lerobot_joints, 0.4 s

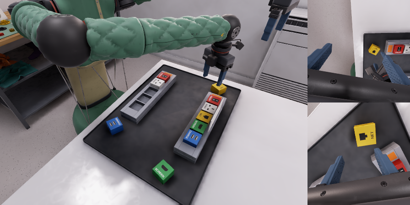R joints 101 10 -100 88 101 -82 -3, 758 181 77, -1 -1 -100, 99 -17 -1, 66. L joints 114 44 -101 84 106 -97 39, 868 315 268, 0 0 -100, 0 -100 0, 110. Torso joints 444. Camera 1040 -421 538, -52 49 -70, 69 72 -1
{"right_j1.pos": 101.3, "right_j2.pos": 9.5, "right_j3.pos": -100.0, "right_j4.pos": 88.1, "right_j5.pos": 101.3, "right_j6.pos": -82.5, "right_j7.pos": -3.5, "right_grip.pos": 60, "left_j1.pos": 113.8, "left_j2.pos": 44.5, "left_j3.pos": -101.3, "left_j4.pos": 84.3, "left_j5.pos": 105.7, "left_j6.pos": -97.0, "left_j7.pos": 39.1, "left_grip.pos": 100, "t1.pos": 444.3}

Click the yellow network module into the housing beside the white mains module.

{"right_j1.pos": 99.7, "right_j2.pos": 6.2, "right_j3.pos": -100.4, "right_j4.pos": 82.4, "right_j5.pos": 100.1, "right_j6.pos": -81.9, "right_j7.pos": -1.8, "right_grip.pos": 60, "left_j1.pos": 113.9, "left_j2.pos": 44.4, "left_j3.pos": -101.3, "left_j4.pos": 84.4, "left_j5.pos": 105.7, "left_j6.pos": -97.0, "left_j7.pos": 39.2, "left_grip.pos": 100, "t1.pos": 444.4}
